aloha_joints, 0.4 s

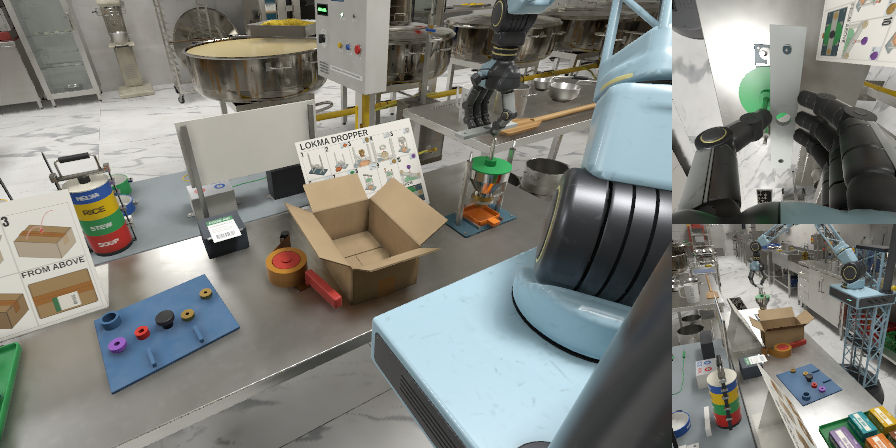R joints 56 37 26 91 -17 55 -26, 635 -444 1106, 3 1 -100, 100 1 3, 30, tips 0 -28 176, 30 25 178, 0 25 178, -30 25 178. Torso joints 589. Camera -86 406 1470, 74 -37 -56, -46 -89 -3
[0.981, 0.647, 0.454, 1.585, -0.298, 0.957, -0.454, 0.20, 0.000, -0.028, 0.176, 0.030, 0.025, 0.178, 0.000, 0.025, 0.178, -0.030, 0.025, 0.178, 0.589]

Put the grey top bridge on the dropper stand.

[0.981, 0.650, 0.452, 1.577, -0.300, 0.960, -0.457, 0.10, 0.000, -0.006, 0.167, 0.030, 0.015, 0.175, 0.000, 0.014, 0.175, -0.030, 0.015, 0.175, 0.589]
